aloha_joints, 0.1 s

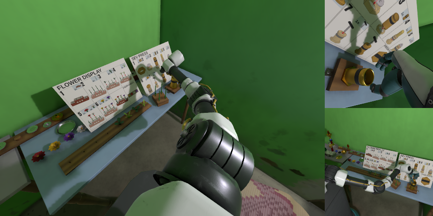R joints 22 61 62 27 -58 2, 407 -786 148, -21 -41 -89, 88 -47 1, 44, tips 15 17 125, 23 77 125, 6 76 125, -10 40 66, -22 39 59. Torso joints 324. Base. Head -56 47. Camera 59 -71 645, 34 -56 -75, -83 -56 4
[0.393, 1.057, 1.082, 0.470, -1.013, 0.029, 0.46, 0.015, 0.017, 0.125, 0.023, 0.077, 0.125, 0.006, 0.076, 0.125, -0.010, 0.040, 0.066, -0.022, 0.039, 0.059, 0.324, 0.000, 0.000, 0.000, -0.979, 0.821]

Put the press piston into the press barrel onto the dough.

[0.382, 1.096, 1.179, 0.532, -1.031, 0.099, 0.47, 0.015, 0.017, 0.125, 0.023, 0.077, 0.125, 0.006, 0.076, 0.125, -0.010, 0.041, 0.066, -0.021, 0.040, 0.058, 0.324, 0.000, 0.000, 0.001, -0.979, 0.821]
